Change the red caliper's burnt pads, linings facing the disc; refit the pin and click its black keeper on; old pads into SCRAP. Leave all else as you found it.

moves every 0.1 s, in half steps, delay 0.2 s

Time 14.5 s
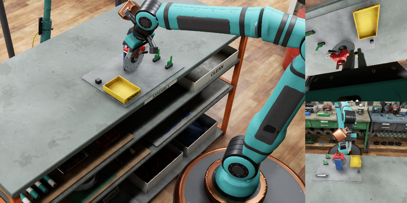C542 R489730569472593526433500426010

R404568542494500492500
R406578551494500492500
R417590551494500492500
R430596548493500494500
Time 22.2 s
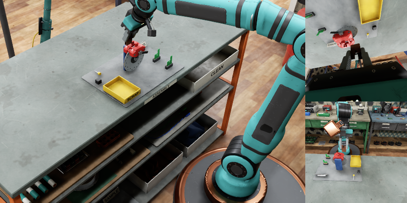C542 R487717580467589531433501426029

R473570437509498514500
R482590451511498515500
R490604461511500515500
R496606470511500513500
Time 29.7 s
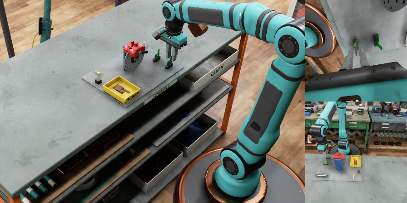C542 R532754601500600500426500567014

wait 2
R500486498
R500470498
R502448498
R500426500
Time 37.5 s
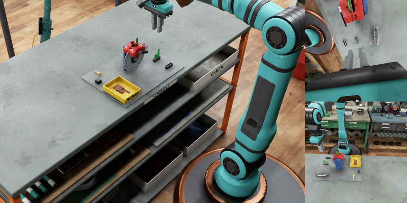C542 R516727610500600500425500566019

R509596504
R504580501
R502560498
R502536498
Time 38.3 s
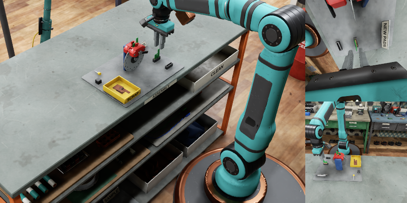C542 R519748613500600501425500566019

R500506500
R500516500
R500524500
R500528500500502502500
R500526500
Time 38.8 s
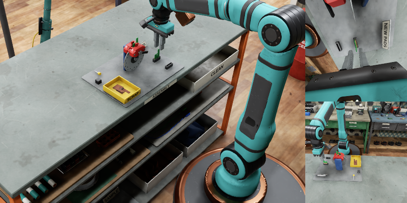C542 R519749613500600500425500566019

R500522498
R500514498500500500500
hold
hold
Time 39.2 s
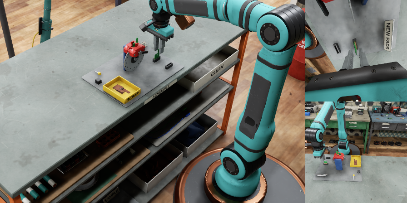C542 R519754613500600500426500567019

hold
R500498498500500500481
hold
hold
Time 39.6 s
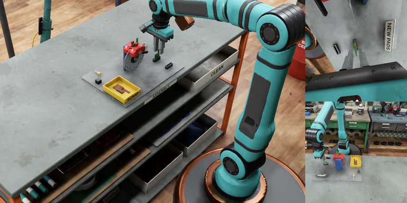C542 R519754613500600500426500567019

hold
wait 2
R502486498
R502472498
R502452498
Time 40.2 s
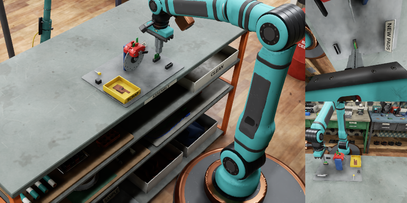C542 R519754613500600500426500567001

R500436498500498500500
R497412497500488500500
R493394494500472500500
R492390492500442500500
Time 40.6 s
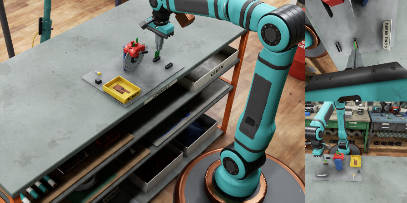C542 R519749613500600500426500567001

R492398492500414500500
R492410492500392500500
R492420492500380500500
R488426489500374500500
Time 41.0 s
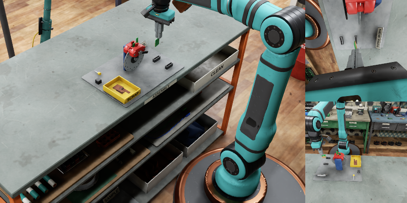C542 R518733612500600500412500547001

R487430487500374500500
R482432481500374502500
R476436478500374502500
R471442473500374502500
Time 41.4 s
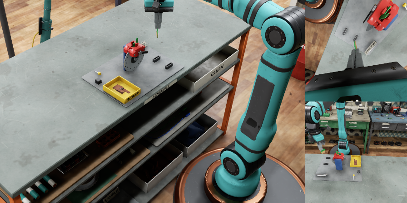C542 R516722611500600500401500484001

R464450467500372500500
R457460462500372500500
R454468459500372500500
R451480456498374502500
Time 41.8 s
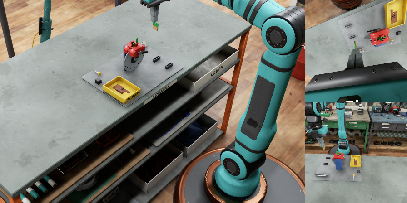C542 R512712607500600500433500425001

R451486454498374502500
R449492454498374502500
R448498451500374500500
R444504448500382500500
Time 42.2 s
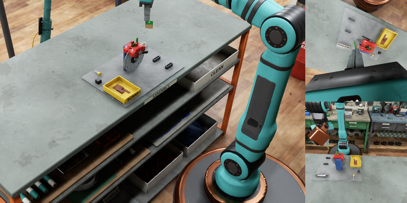C542 R504709601500600500495500400001

R443512446500392500500
R452528456498420502500
R468542468498446502500
R484546482
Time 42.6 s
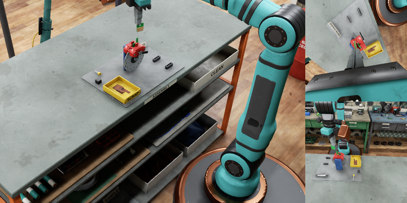C542 R495709593500600501557500418001

R494540490
R499526496
R500514498
hold
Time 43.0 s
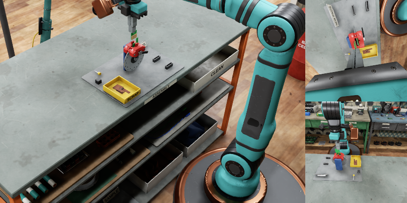C542 R491716590500600500574500433001

hold
hold
hold
R502502498
R502508498
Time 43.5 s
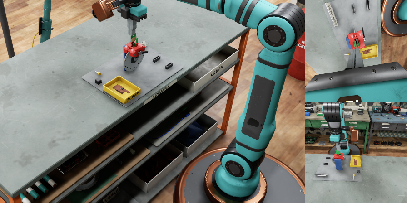C542 R491718589500600500574500433001

R502512498
R502512498
R502512498
R502512498
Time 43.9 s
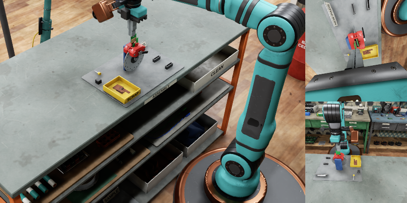C542 R491719589500600500574500433001

R502514498502498500500
R502514500
R502514500
R502512498500500500500
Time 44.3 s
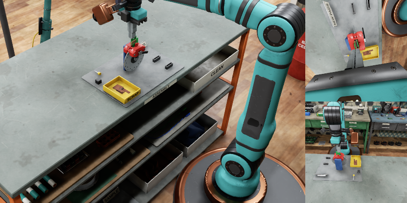C542 R491722589500600500574500433001

R500514498
R500514498
R500514498
R502514500
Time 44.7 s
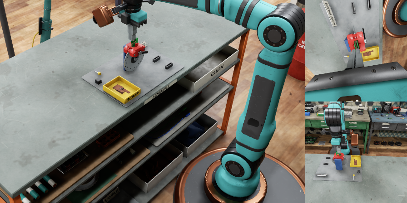C542 R491724589500600500575500433001

R502514500
R502512500
hold
R500504498
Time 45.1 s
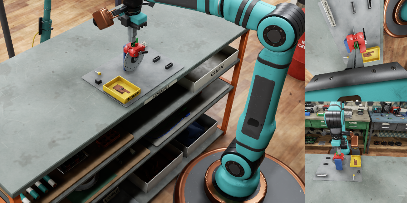C542 R491726589500600500575500433001

hold
hold
R502498498
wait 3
R502498500500500500514
hold
hold
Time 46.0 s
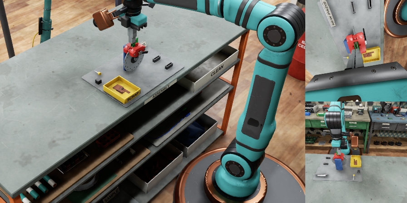C542 R491727589500600500575500433001

hold
hold
hold
hold
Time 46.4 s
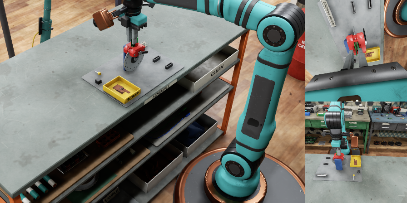C542 R491727589500600500575500433015

R500484498
R500468498
R497448493500504500500
R493438486500510502513
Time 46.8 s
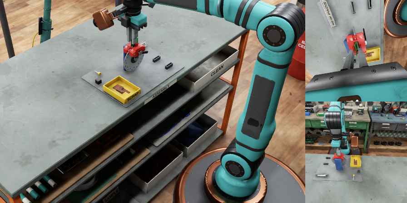C542 R491727589500600500575500433015

R478448468500528502500
R460466450497548503500
R434494440497578505500
R414520437496602507500
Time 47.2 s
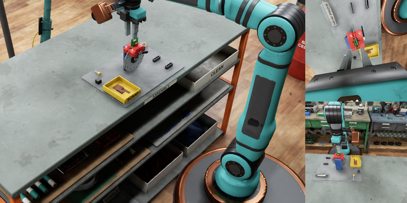C542 R490719588500600500571500430028

R407544450496616509500
R408566463497620512500
R419584479499622512500
R430600494501624513500
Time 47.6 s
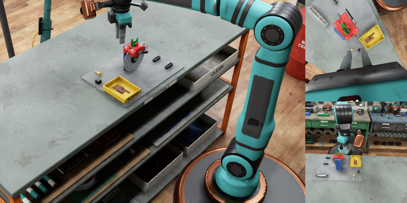C542 R478720579497600499532500405028

R442616509503622513500
R454624520506614512500
R466622521504586509500
R475608519503554505500
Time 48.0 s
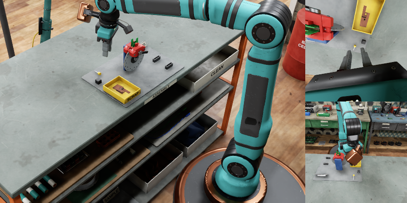C542 R466735577491600503467500405028

R484584515
R492560508
R497534505
hold
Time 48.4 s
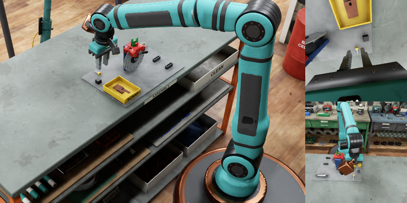C542 R461753580490599509435500424028

hold
hold
hold
hold
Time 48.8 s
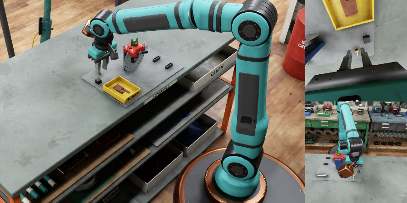C542 R461757581490599509434500425028

hold
R504498501
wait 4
R500506500500508502500
R496516501500514502500
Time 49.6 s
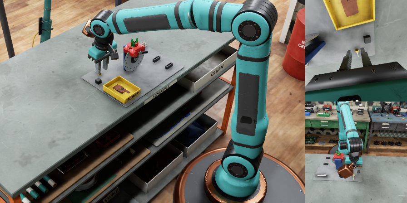C542 R461757581490599509434500425028

R496524501
R495526503
R497524503500504500500
R500522502
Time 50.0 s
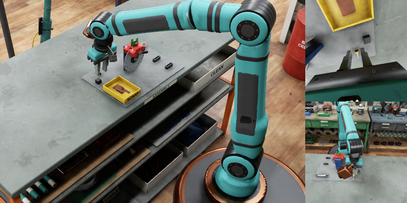C542 R460760581490599509430500429028

hold
hold
hold
hold
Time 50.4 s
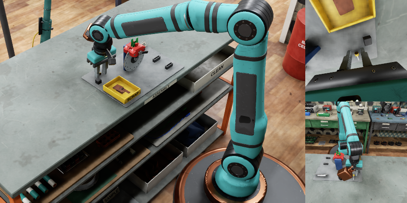C542 R460764582490599509429500430028

R502498500502500500472
hold
hold
hold
hold
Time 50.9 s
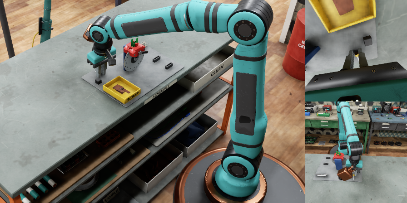C542 R460764582490599510429500430011

hold
R502484498
R502468498
R510444492
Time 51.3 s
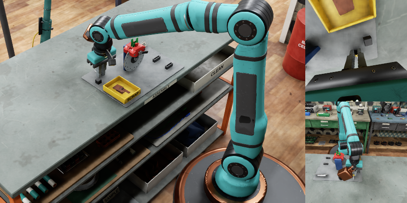C542 R460764582490599510429500430010

R518424486
R532402475502498502500
R545388465503498505500
R564386455505496505500
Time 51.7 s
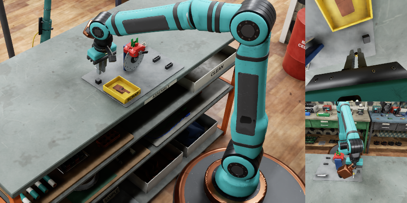C542 R460758581490599510429500430010

R579390448506496508500
R593404443506496508500
R604418442506496508500
R609432447506496508500
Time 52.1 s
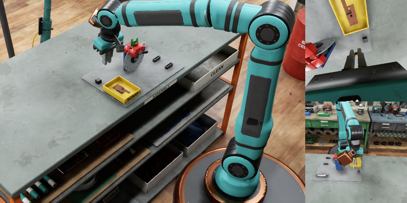C542 R468741575487598512430500428010

R610446457505496505500
R607460479505496505500
R603472505505498505500
R596486536505498505500
